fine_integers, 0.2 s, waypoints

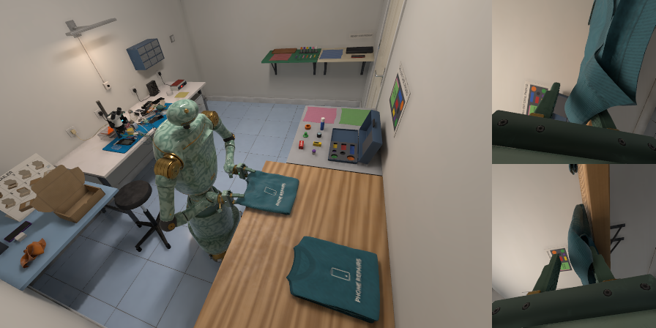R 411 -108 834, 98 17 7, 8 -1 -100, 46. L 412 98 839, 98 -19 8, 8 -1 -100, 46. Base. Camera 863 -855 1884, -35 66 -67, 93 34 -14
41105,-10834,83418,-12401,10222,-11308,4572,41183,9789,83896,-10494,12834,-13847,4620,0,0,0

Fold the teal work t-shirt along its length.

41669,-10857,83444,-12480,10285,-11270,4572,41651,9815,83850,-10610,12882,-13843,4320,8,-1,0
